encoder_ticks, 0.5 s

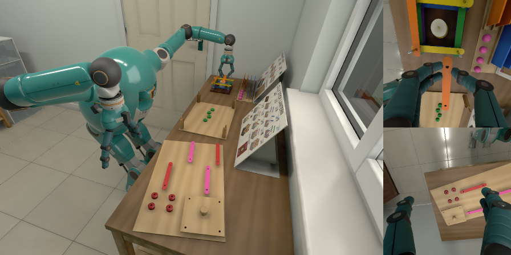R joints 116 122 -67 111 113 -104 -70, 365 -471 251, 0 0 -100, 0 100 0, 126, tips 0 -75 146, 12 74 147, -12 74 147. L joints 81 115 -57 93 -70 83 9, 433 550 143, 1 -1 -100, 99 10 1, 14, tips 0 15 145, 12 -15 147, -12 -15 146. Torso joints 345. Base. Camera 735 -842 666, -30 76 -57, 92 38 3
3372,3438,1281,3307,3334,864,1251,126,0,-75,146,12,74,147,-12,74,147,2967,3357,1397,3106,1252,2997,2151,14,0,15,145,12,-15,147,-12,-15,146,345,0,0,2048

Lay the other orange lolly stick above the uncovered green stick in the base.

3371,3437,1281,3307,3333,864,1251,126,0,-75,146,12,74,147,-12,74,147,2939,3303,1391,2833,1247,3036,1909,1,0,7,142,12,-8,144,-12,-10,144,345,0,0,2048
